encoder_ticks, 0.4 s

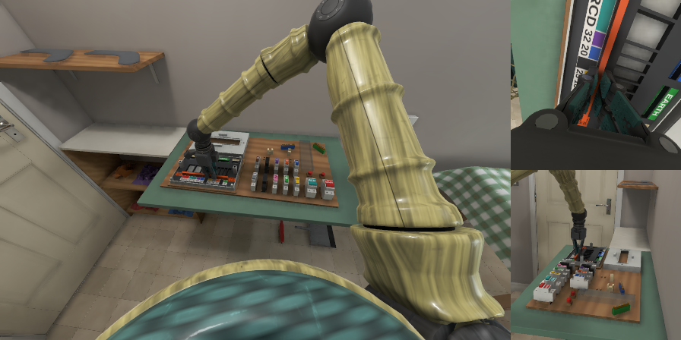R joints 122 8 45 102 -57 -50 -2, 689 72 53, -1 0 -100, 94 -35 -1, 7. Torso joints 598. Base. Head -12 46. Camera 127 -17 628, 68 -14 -72, -21 -98 0
3437,2139,2555,3206,1394,1484,2028,7,598,0,0,2048,1912,2571

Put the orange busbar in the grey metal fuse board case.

3424,2134,2546,3202,1388,1497,2030,0,597,0,0,2048,1912,2571
